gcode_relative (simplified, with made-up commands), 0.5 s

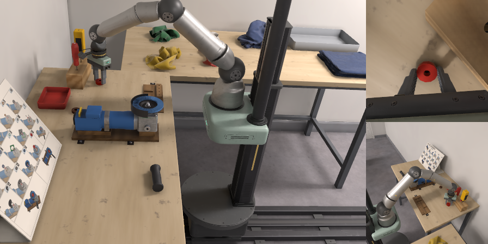R 623 -111 21, 0 0 -100, 73 -68 0, 39. Camera 418 1464 847, -11 -83 -55, -99 7 8

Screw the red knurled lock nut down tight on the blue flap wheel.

G91 G1 X-10.5 Y18.8 Z29.8 A0.0 B0.0 C4.0 S0.0
